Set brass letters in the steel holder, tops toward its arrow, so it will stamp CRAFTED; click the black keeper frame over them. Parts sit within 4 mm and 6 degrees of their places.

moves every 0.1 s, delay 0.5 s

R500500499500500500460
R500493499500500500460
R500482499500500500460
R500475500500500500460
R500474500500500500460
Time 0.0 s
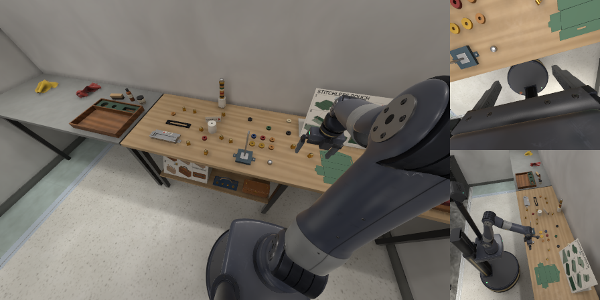C553 R594629343500600500597500474110e559528280

R500477499500500500460
R500482499
R500489499
hold
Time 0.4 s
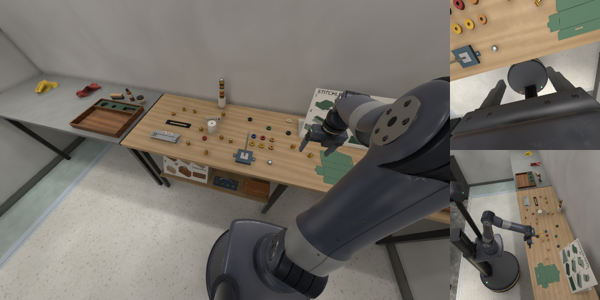C553 R594623343500600500597500474080e558527277

hold
R501500500
B501503500
B504510500
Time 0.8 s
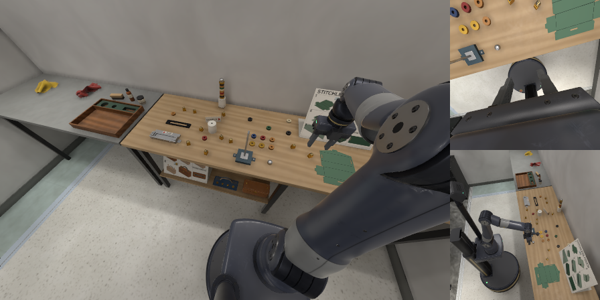C553 R594615343500600500597500474044e557526274

B508520500
B512530500
R498500501500500500500 B515539500
B518546500
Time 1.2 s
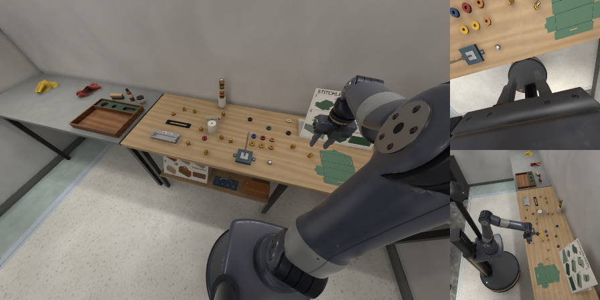C553 R594615343500600500597500474040e556526275

B521552500
B523558500
B524560500
B524562500
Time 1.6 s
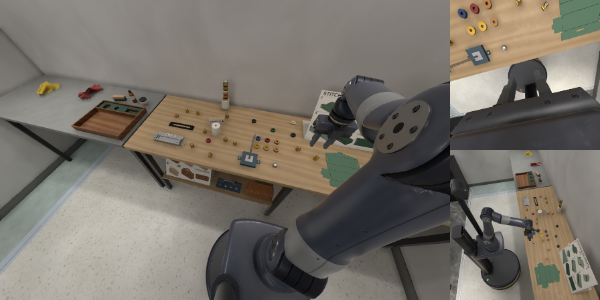C553 R594615343500600500597500474040e556526275

B524562500
B524560500
B522556500
B520551500
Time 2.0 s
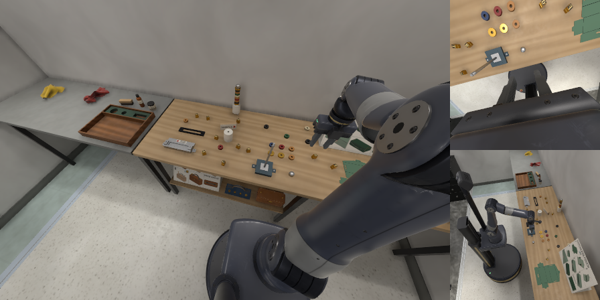C553 R594615343500600500597500474040e557526275

B517545500
B514536501
B511528500
B508518500
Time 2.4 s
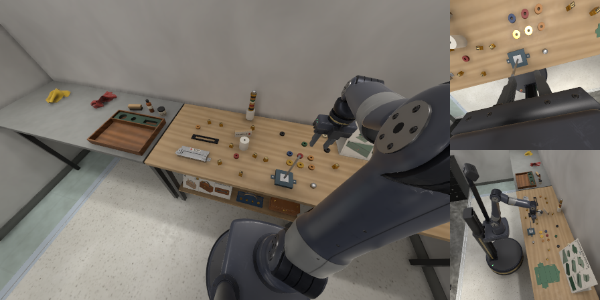C553 R594615343500600500597500474040e557526274

B504509500
hold
hold
hold
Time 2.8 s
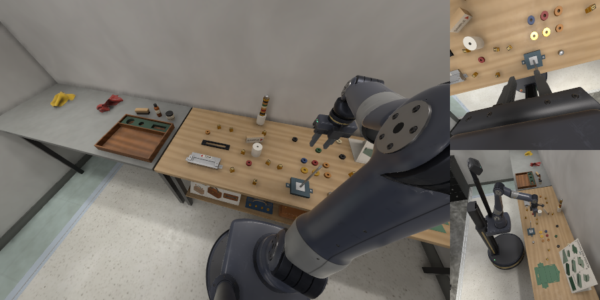C553 R594615343500600500597500474040e557526274

hold
R487507504
R472514508499498500500
R458521511498495500500
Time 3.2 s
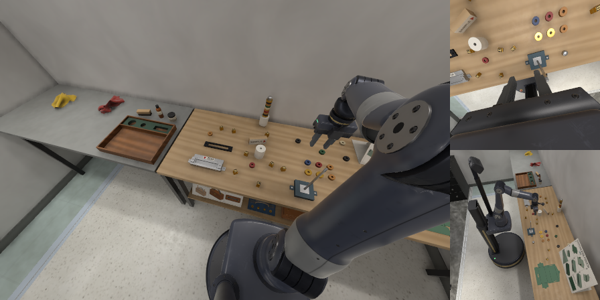C553 R594615343500600500597500474040e557526275

R450525514497493501500
R446528515496491501500
R446529515495490501500
R444529514494489501500
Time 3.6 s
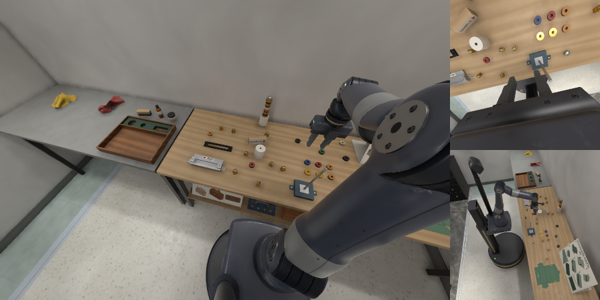C553 R588618345500600499597500475040e556527276

R445528515495488501500
R445528515495488501500
R446528515495489501500
R451526513495489501500
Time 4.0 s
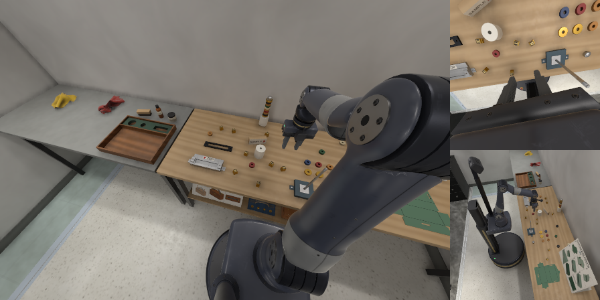C553 R566630352500600493599499488040e552529285

R458522511496490500500
R469516508497493500500
R480510505498496500500
R491504502
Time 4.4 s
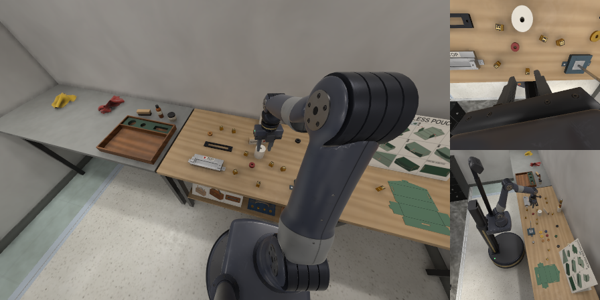C553 R542643359502599484600499505040e544536300

hold
hold
hold
hold
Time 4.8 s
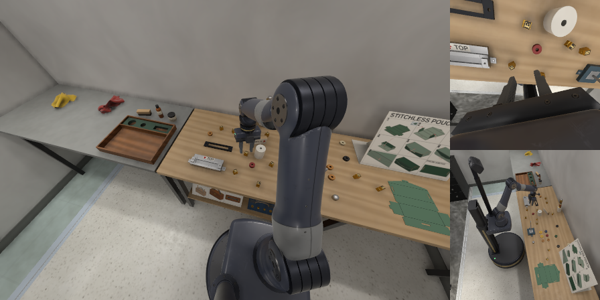C553 R528650363504598479599499517040e537542309

hold
hold
R502499498
hold
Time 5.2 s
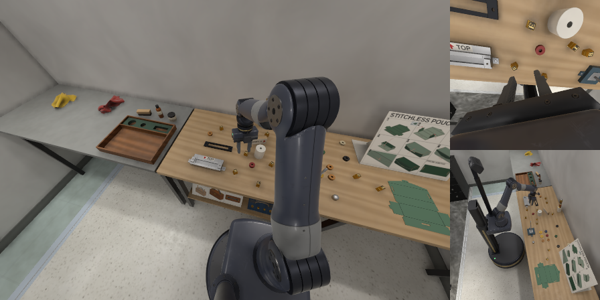C553 R527651364504598479599500517040e536543309

R501499499
hold
R502500498
R508505489501497501500
R515510478502493501500
R522515468504482501500
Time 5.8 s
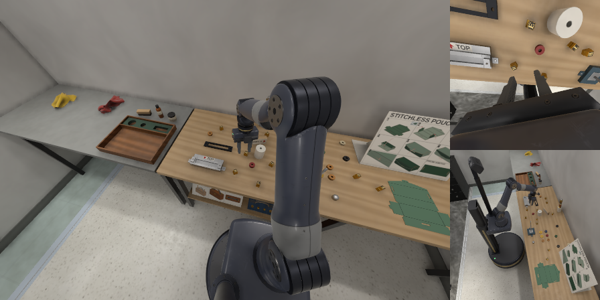C553 R527651363504598479599500517040e536542309

R528520462505472502500
R530522459506466503500
R529523459507463504500
R524524464506462506500
R518524473505464506500
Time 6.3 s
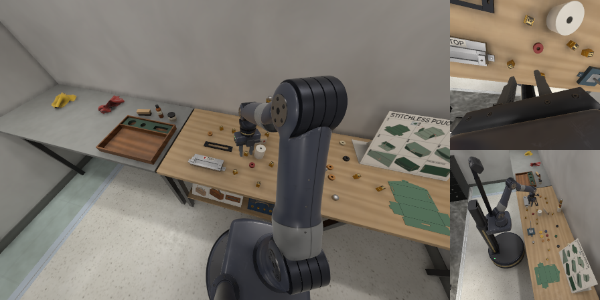C553 R532654357505598482597500525040e539539304

R511523484504471504500
R505519493502480503500
R501510498501490502500
hold
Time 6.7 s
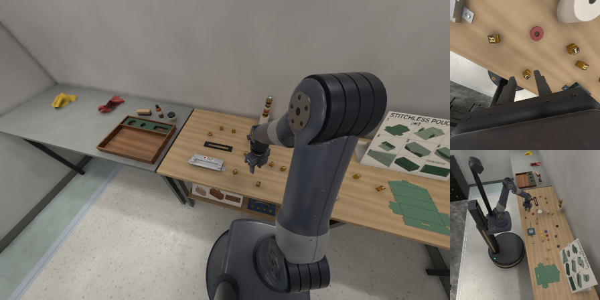C553 R543664340505600494571500570040e544535298

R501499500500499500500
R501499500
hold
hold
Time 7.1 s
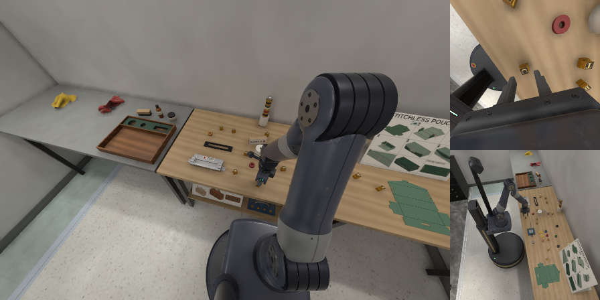C553 R547673334500600500540500592040e547537302

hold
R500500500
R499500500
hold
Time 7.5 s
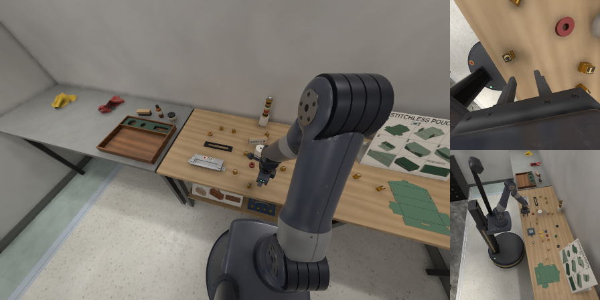C553 R547673334500600500539500592040e547537302

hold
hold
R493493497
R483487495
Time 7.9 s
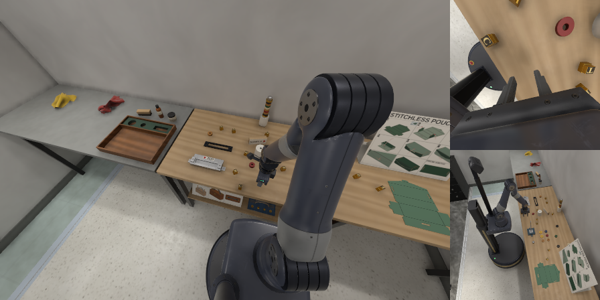C553 R547673334500600500539500592040e547537302

R469489491
R459496488
R458501488
R464503490
R476508493
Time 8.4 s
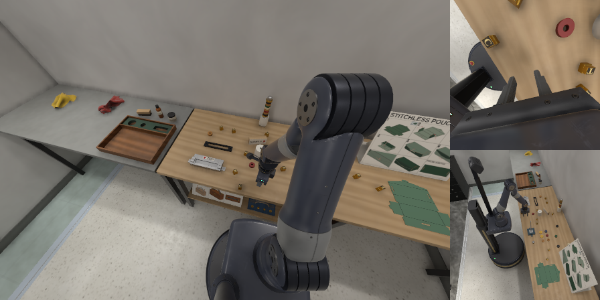C553 R545672333500600500539500592040e544535299

R489511496
R496508498
hold
hold
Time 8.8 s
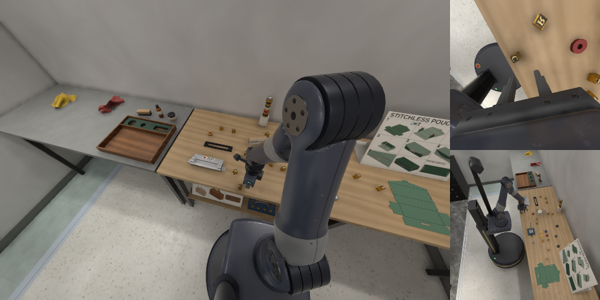C553 R528670329500600500539500592040e535534296

hold
R500501502500495500500
R500504505500490500500
R500507506500488500500
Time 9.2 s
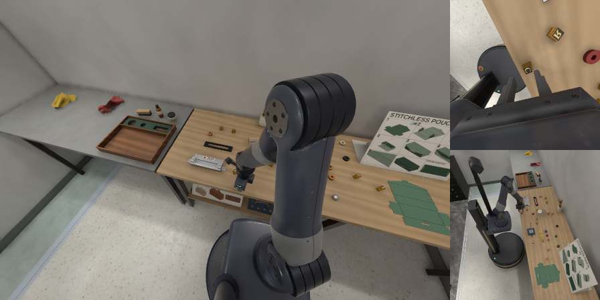C553 R523674328500600500539500592040e532536299

R499510505500488500500
R500512502500493500500
R500511500
R501509500
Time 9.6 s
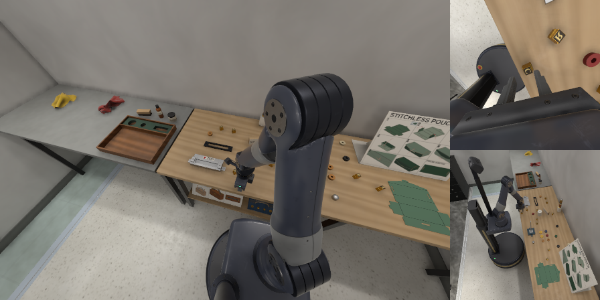C553 R523674329500600500532500595040e532537300

R501506500
R501503499
hold
hold
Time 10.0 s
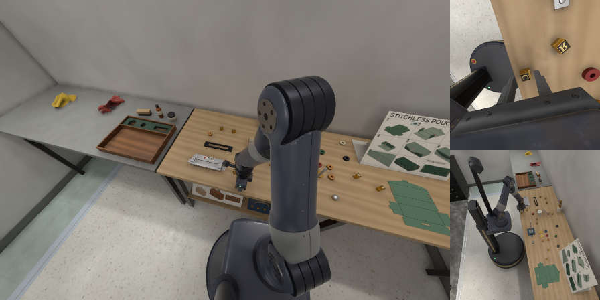C553 R523679330500600500521500598040e530541305

R500499500501499500460
R500500500
R501500499500500500500
R501500499
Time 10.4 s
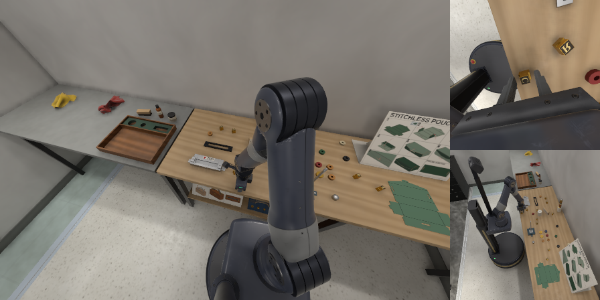C553 R523681330500600500521500598040e530542307

hold
hold
hold
hold
R500489500
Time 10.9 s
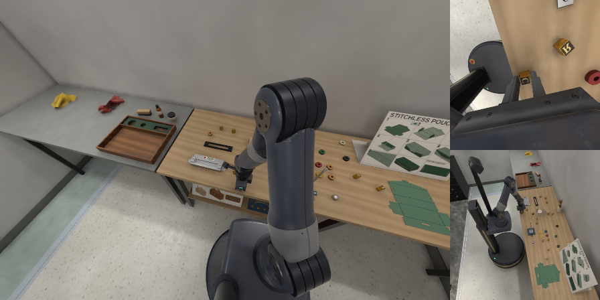C553 R523681330500600500521500598018e530542307

R500478500500502500500
R499473501500508500500
R496475503500514500500
R491477508500522500500
R488479512500530501500
R485482515500538501500
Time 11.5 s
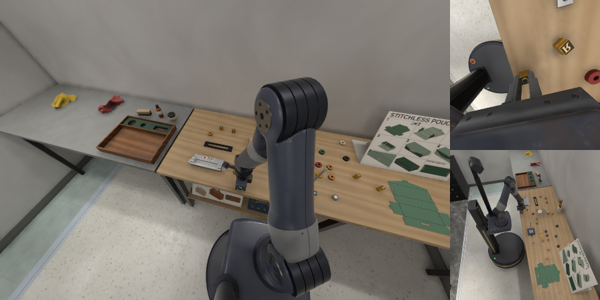C553 R522678331500600500521500598017e531539303

R482486517500545500500
R480491519500549500500
R480494519500550500500
R479496519500550501500
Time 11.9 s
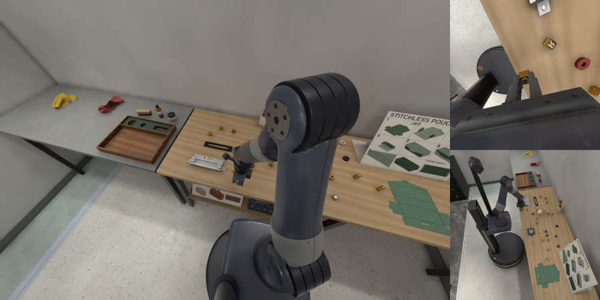C553 R520668333500600500546500589017e532534295

R480498519500549501500
R480499519500550500500
R479499520500551500500
R480500519501550500500
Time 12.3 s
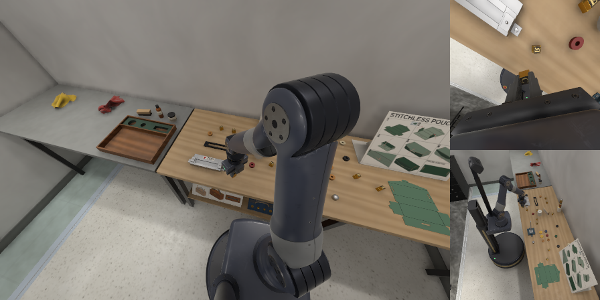C553 R512663341500600500592500539017e529536296

R481500518501549500500
R482502517500550501500
R483504516500550501500
R486506513500547500500
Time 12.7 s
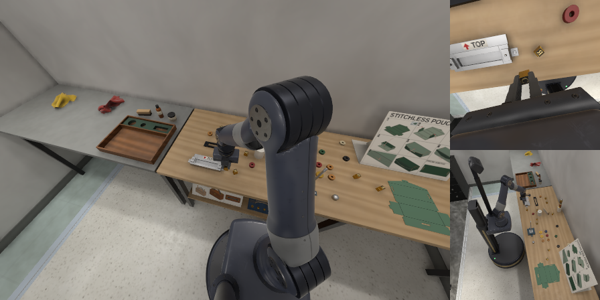C553 R503662350500600500594499466017e524540301

R489508510500544500500
R494510507501536500500
R497510504501529500500
R499508501500520500500
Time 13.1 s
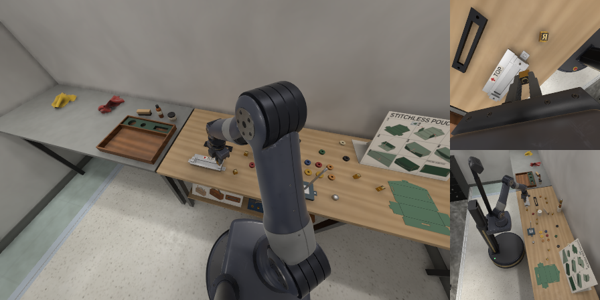C553 R494663358500600500546500411017e520545306

R500506499500512500500
R500503499500505500500
hold
R501499499
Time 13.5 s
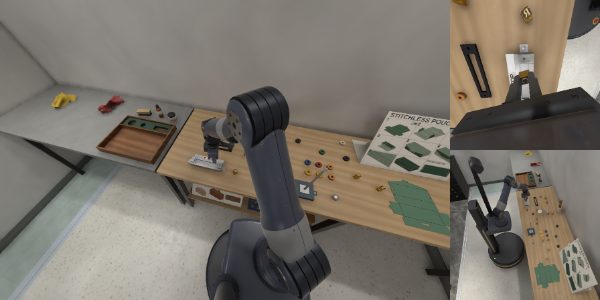C553 R490667363500600500488500401017e517549310

hold
hold
hold
hold
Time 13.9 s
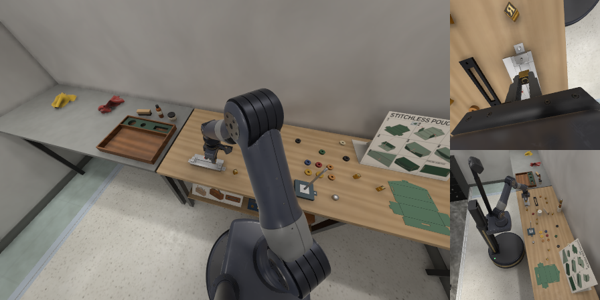C553 R489670363500600500472500404017e516550311

R501499499
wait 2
R502502498
R503507498
R502511498
R501512499
R501510500501500501500
R502508499
R502506499
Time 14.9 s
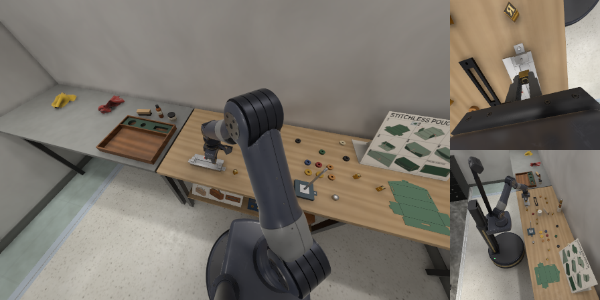C553 R490671363500600500472500404017e516551312

R503504499
R503503499
R502502499
R501501499
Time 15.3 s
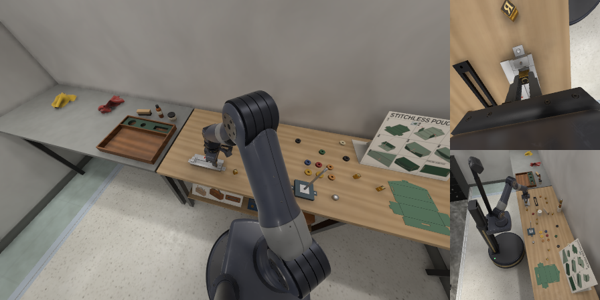C553 R490676362500600500472500404017e515553314

hold
hold
R501500499500500500513
hold
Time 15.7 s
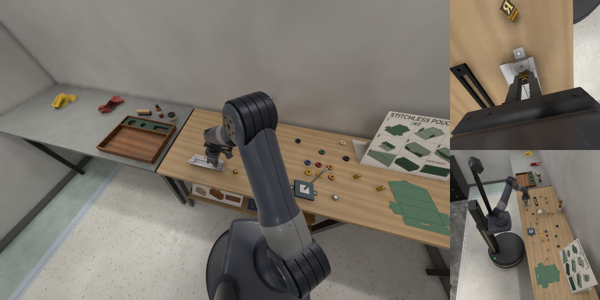C553 R491678362499600500472500404017e515554315

R501499499
hold
R501497499500500500510
R501489499500499500500
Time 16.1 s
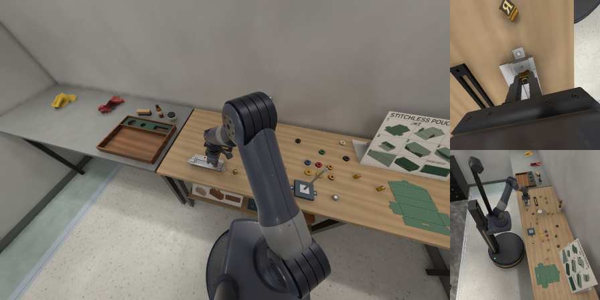C553 R491678362499600500472500404021e515554315

R502480499500497500500
R508477497500488500500
R515479494500477500500
R521483492500464500500
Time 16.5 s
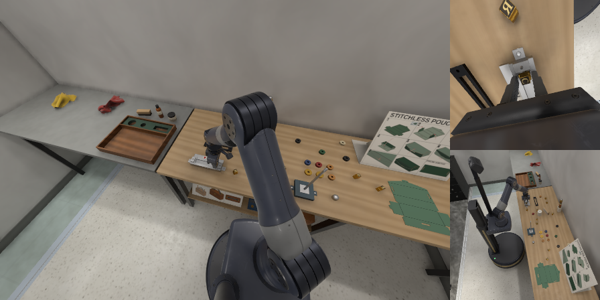C553 R491678362500600500472500404039e515554315

R526490491500455500500
R529495490500450500500
R530497490500449500500
R529500490501448500500
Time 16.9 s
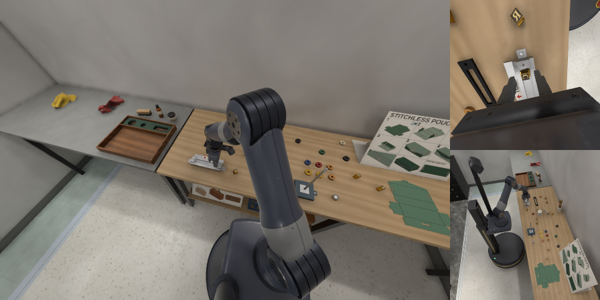C553 R494669361500600500490500400040e519548310

R527502491501448500500
R523504492500447499500
R519506493500447499500
R514509495500452500500
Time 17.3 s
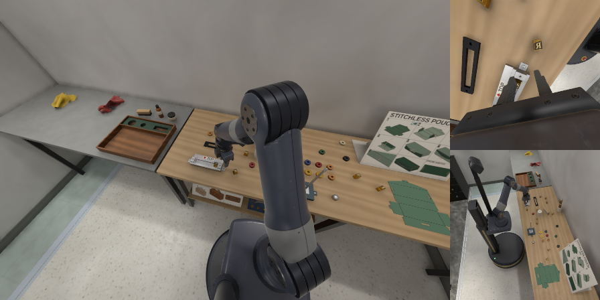C553 R506667357499600500558500418040e526543307

R509511496500458500500
R504510498500470500500
R501507499500482500500
R501504500501491500500
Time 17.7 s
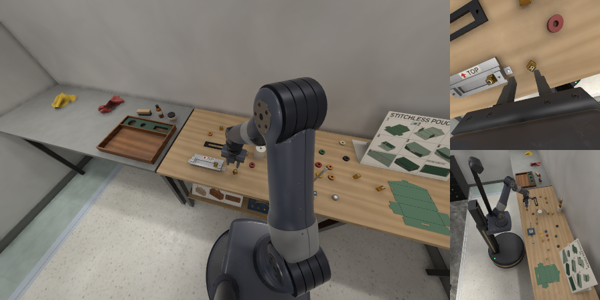C553 R516669354500600500599500483040e530541306

hold
hold
R500499499
hold
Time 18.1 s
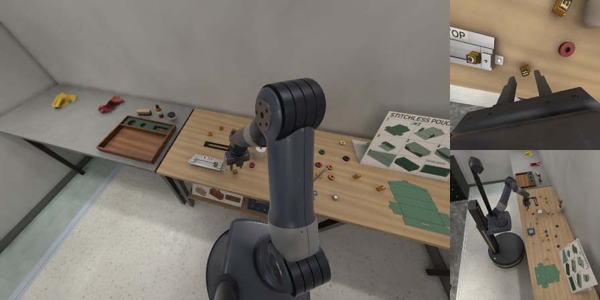C553 R518673353500600500595500530040e530543309

hold
R500506499
R500512500500499500500
R500515500
R501513500
R501509499
R501506499500500500460
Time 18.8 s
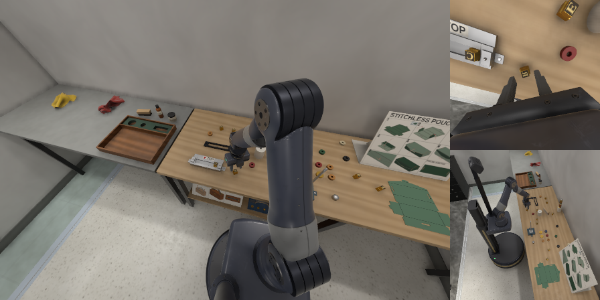C553 R518674353500600501595500532040e530544310

R500503499
R500501500
hold
hold
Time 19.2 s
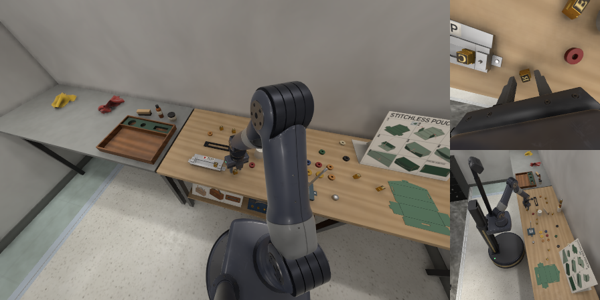C553 R518680353500600500594500533040e529548313

R501484499500499500500
R498468500500496500500
R485457504500486500500
R470457509500476500500
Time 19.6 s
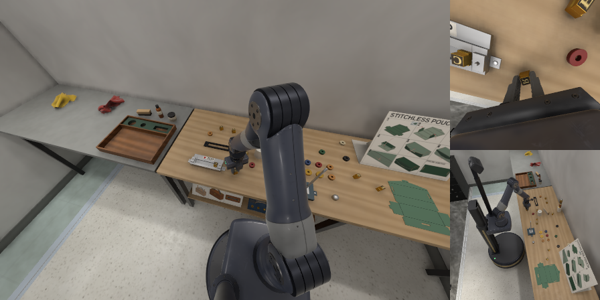C553 R517681353500600500594500533018e528548314

R455470514500468500500
R447488516500464500500
R446501516500461500500
R454510514500463501500
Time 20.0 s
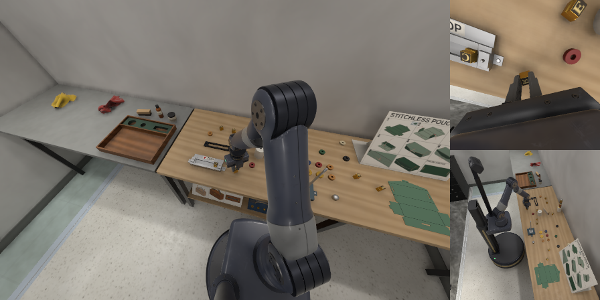C553 R516673353500600500593500538017e529542307

R471516509500471501500
R488517504500480501500
R498511500501490501500
hold
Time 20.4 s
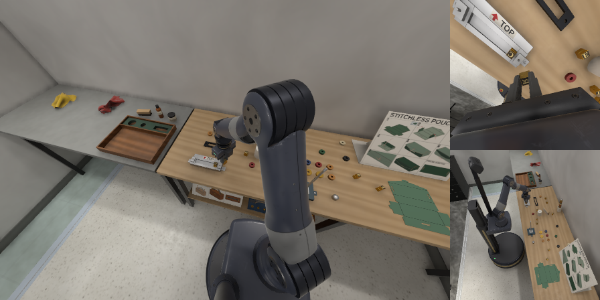C553 R496662360501600500563499577017e520545307

R501499499500500500500
hold
hold
R500503500
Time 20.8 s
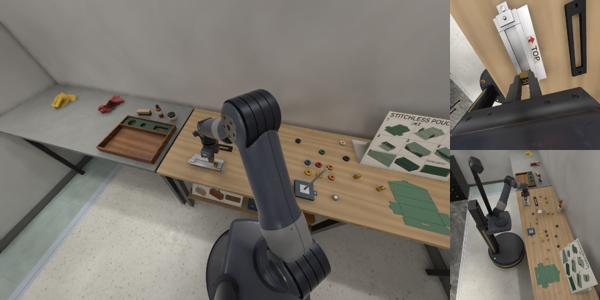C553 R486669364500600500529500596017e514551311

R499508500500499500500
R499512500
R501513500
R501511499
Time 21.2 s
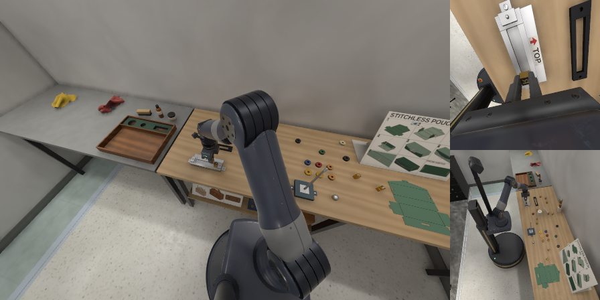C553 R485669364500600500528500596017e514551311

R502508499
R502505499
R503503499
R503503498
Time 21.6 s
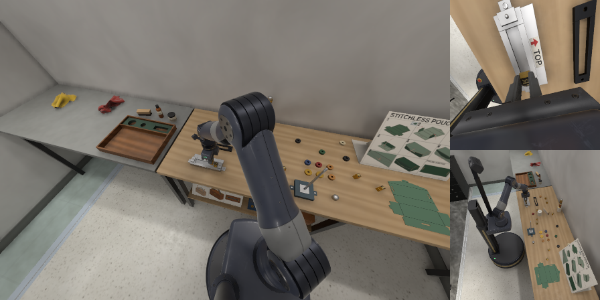C553 R485674364500600500527500596017e513554314

R502503499
hold
hold
R502501499500500500513
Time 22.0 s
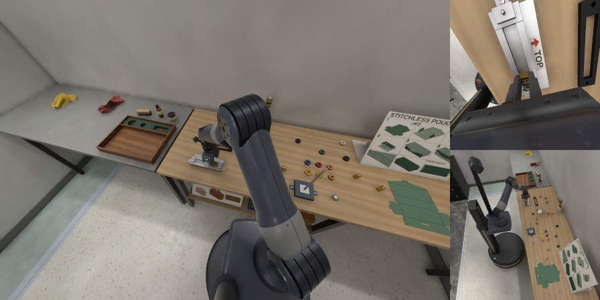C553 R486677364500600500527500596017e513555315

hold
hold
R500499499
R500496499500500500510
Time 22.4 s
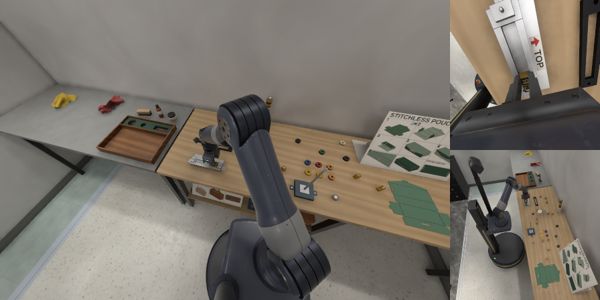C553 R486678364500600500527500596017e513556315

R500483499
R501469499
R501456499
R501452499
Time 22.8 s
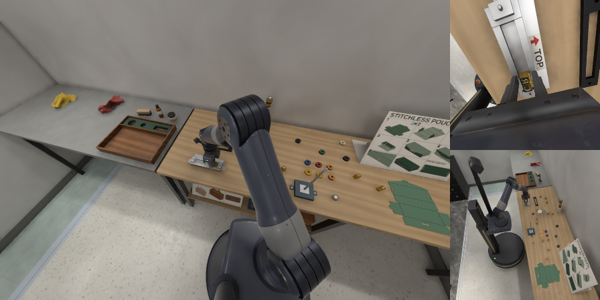C553 R486679364500600500528500596030e512556315

R500458499
R500471499
R501485500
hold
